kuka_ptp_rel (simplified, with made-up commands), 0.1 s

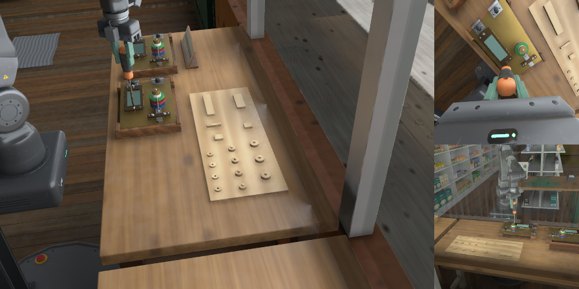R joints -37 14 102 0 64 -19, 382 163 200, 0 0 -100, 83 -56 0, 31. Torso joints 503. Base. Camera 479 -1080 815, 10 79 -61, 99 -16 -4

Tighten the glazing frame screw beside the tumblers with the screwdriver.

PTP_REL {A1 -0.18, A2 -0.10, A3 0.16, A4 -0.18, A5 -0.19, A6 12.61}
GRIP(0.0)
